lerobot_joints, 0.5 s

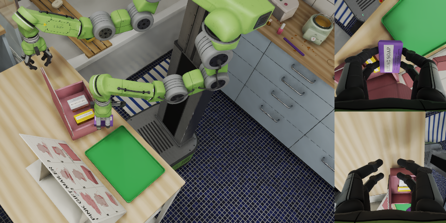R joints 13 13 59 44 112 157 -76, 568 -310 1018, 0 0 -100, -100 8 0, 31, tips 19 -23 146, 18 23 146, -18 24 147, -18 -24 146. L joints -21 -17 71 60 117 151 17, 457 56 958, 0 1 -100, 52 86 1, 45, tips 18 30 146, 18 -31 147, -18 -31 147, -18 30 146. Torso joints 765. Base. Camera 778 657 2157, -41 -35 -84, -80 58 15
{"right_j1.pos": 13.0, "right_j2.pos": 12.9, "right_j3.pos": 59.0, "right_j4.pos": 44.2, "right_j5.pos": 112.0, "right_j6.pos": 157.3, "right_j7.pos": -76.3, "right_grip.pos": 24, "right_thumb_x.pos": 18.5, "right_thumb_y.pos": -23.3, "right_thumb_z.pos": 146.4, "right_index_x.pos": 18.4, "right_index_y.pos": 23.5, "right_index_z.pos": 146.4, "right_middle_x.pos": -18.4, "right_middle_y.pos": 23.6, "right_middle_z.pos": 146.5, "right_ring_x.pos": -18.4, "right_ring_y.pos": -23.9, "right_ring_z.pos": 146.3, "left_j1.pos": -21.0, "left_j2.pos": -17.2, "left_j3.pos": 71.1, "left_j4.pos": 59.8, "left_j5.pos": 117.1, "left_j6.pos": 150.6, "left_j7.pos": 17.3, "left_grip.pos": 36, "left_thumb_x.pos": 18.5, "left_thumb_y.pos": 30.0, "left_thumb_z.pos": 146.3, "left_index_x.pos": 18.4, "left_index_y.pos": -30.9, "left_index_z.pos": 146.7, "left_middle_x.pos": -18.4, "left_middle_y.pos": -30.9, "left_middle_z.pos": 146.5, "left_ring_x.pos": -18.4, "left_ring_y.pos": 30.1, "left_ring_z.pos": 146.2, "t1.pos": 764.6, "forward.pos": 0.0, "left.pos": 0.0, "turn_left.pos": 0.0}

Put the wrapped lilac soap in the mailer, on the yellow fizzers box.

{"right_j1.pos": 13.0, "right_j2.pos": 12.4, "right_j3.pos": 60.5, "right_j4.pos": 42.5, "right_j5.pos": 113.7, "right_j6.pos": 155.3, "right_j7.pos": -74.6, "right_grip.pos": 24, "right_thumb_x.pos": 18.4, "right_thumb_y.pos": -22.7, "right_thumb_z.pos": 146.5, "right_index_x.pos": 18.4, "right_index_y.pos": 23.6, "right_index_z.pos": 146.4, "right_middle_x.pos": -18.4, "right_middle_y.pos": 23.1, "right_middle_z.pos": 146.6, "right_ring_x.pos": -18.4, "right_ring_y.pos": -23.3, "right_ring_z.pos": 145.7, "left_j1.pos": -30.9, "left_j2.pos": 6.5, "left_j3.pos": 52.0, "left_j4.pos": 53.7, "left_j5.pos": 121.0, "left_j6.pos": 146.5, "left_j7.pos": 56.4, "left_grip.pos": 24, "left_thumb_x.pos": 18.5, "left_thumb_y.pos": 20.1, "left_thumb_z.pos": 143.7, "left_index_x.pos": 18.4, "left_index_y.pos": -15.3, "left_index_z.pos": 143.0, "left_middle_x.pos": -18.4, "left_middle_y.pos": -15.9, "left_middle_z.pos": 142.9, "left_ring_x.pos": -18.4, "left_ring_y.pos": 15.9, "left_ring_z.pos": 142.7, "t1.pos": 766.1, "forward.pos": 0.0, "left.pos": 0.0, "turn_left.pos": 0.0}
